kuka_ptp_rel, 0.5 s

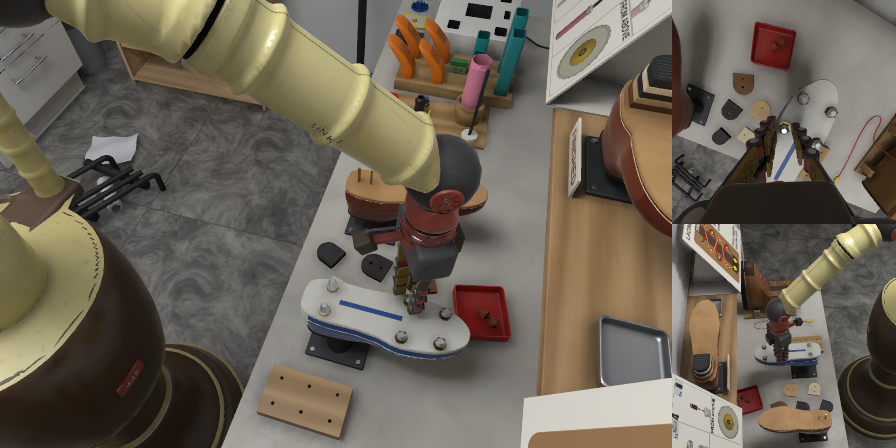R joints -24 17 40 73 0 49 -10, 602 252 190, 1 0 -100, 56 -83 0, 24. Torso joints 260. Camera 634 -109 854, -23 54 -81, 92 39 -1

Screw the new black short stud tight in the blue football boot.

PTP_REL {A1 -0.05, A2 0.13, A3 -0.32, A4 0.42, A5 -0.04, A6 -0.19, A7 -58.38}
